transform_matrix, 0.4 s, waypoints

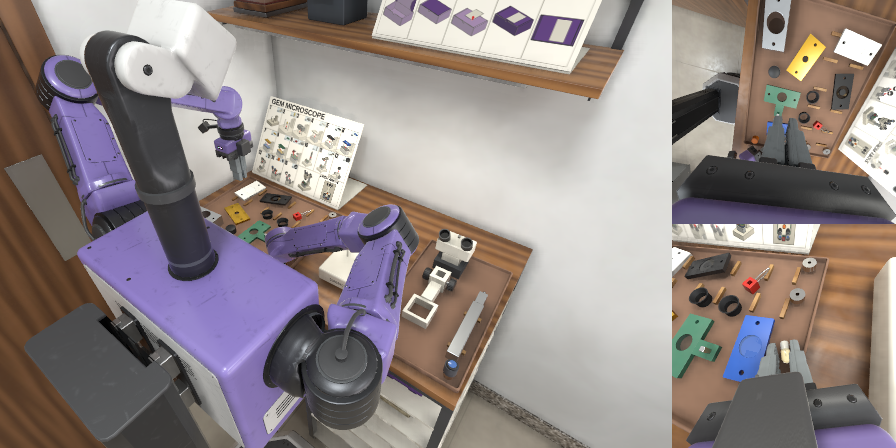R 479 201 27, 66 34 -67, 46 -89 1, 18. L 450 390 222, 0 0 -100, 100 8 0, 8. Base. Camera -131 -387 812, 62 46 -64, 59 -80 0
right matrix: 0.597 0.458 0.659 0.479 0.312 -0.889 0.335 0.201 0.739 0.005 -0.673 0.027; gripper: 0.018
left matrix: -0.076 0.997 0.001 0.450 0.997 0.076 -0.001 0.390 -0.001 0.001 -1.000 0.222; gripper: 0.008
base: 0.000 0.000 0.000

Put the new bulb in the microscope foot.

right matrix: 0.596 0.458 0.660 0.481 0.311 -0.889 0.336 0.202 0.741 0.005 -0.672 0.025
left matrix: -0.076 0.997 0.001 0.450 0.997 0.076 0.000 0.390 0.000 0.001 -1.000 0.222; gripper: 0.009
